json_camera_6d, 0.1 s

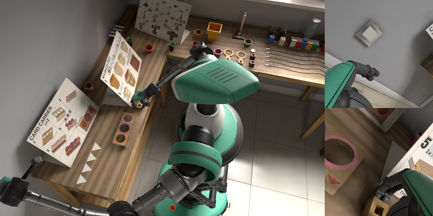R -151 -13 1664, 1 55 84, -98 -15 11, 30, tips 15 22 125, 24 67 126, 6 68 126, -10 41 61, -22 40 55. L -492 293 894, 0 56 83, 92 32 -22, 96, tips 17 10 124, 23 -106 124, 6 -107 125, -10 -39 64, -21 -39 59. Base. Camera 2153, 0 -56 -83
{"right": {"position": [-0.151, -0.013, 1.664], "rotation": [-0.188, 0.822, -0.537, -0.982, -0.154, 0.108], "gripper": 0.030, "thumb": [0.015, 0.022, 0.125], "index": [0.024, 0.067, 0.126], "middle": [0.006, 0.068, 0.126], "ring": [-0.010, 0.041, 0.061], "little": [-0.022, 0.040, 0.055]}, "left": {"position": [-0.492, 0.293, 0.894], "rotation": [0.385, -0.766, 0.516, 0.923, 0.318, -0.216], "gripper": 0.096, "thumb": [0.017, 0.010, 0.124], "index": [0.023, -0.106, 0.124], "middle": [0.006, -0.107, 0.125], "ring": [-0.010, -0.039, 0.064], "little": [-0.021, -0.039, 0.059]}, "base": [0.000, 0.000, 0.000]}

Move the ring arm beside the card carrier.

{"right": {"position": [-0.151, -0.013, 1.664], "rotation": [-0.188, 0.822, -0.537, -0.982, -0.154, 0.108], "gripper": 0.014, "thumb": [0.017, 0.043, 0.120], "index": [0.023, 0.057, 0.123], "middle": [0.006, 0.059, 0.122], "ring": [-0.010, 0.042, 0.059], "little": [-0.021, 0.041, 0.054]}, "left": {"position": [-0.492, 0.293, 0.894], "rotation": [0.384, -0.766, 0.516, 0.923, 0.318, -0.216], "gripper": 0.096, "thumb": [0.015, 0.012, 0.123], "index": [0.023, -0.106, 0.125], "middle": [0.006, -0.106, 0.125], "ring": [-0.010, -0.040, 0.065], "little": [-0.021, -0.039, 0.059]}, "base": [0.000, 0.000, 0.000]}
